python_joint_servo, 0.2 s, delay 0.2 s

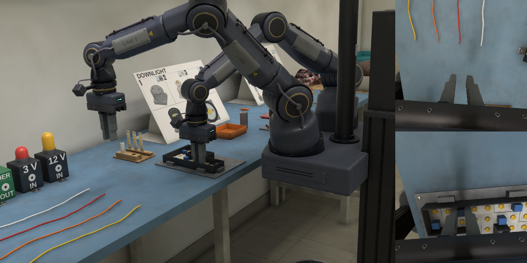R joints -65 76 -7 64 -3 58 154, 319 288 30, 0 -1 -100, 100 0 0, 13. L joints 52 28 28 74 -32 73 -111, 436 529 162, -1 0 -100, 100 -1 -1, 18. Torso joints 468. Base. Camera -488 1276 486, 61 -75 -27, -78 -62 -6
right.servo_j([-1.128, 1.324, -0.123, 1.113, -0.052, 1.020, 2.683])
right.gripper.move(0.013)
left.servo_j([0.914, 0.487, 0.494, 1.296, -0.559, 1.283, -1.937])
left.gripper.move(0.018)
torso.move(0.468)
base.move(0.000, 0.000, 0.000)

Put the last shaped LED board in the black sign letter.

right.servo_j([-1.126, 1.327, -0.123, 1.116, -0.052, 1.014, 2.683])
right.gripper.move(0.028)
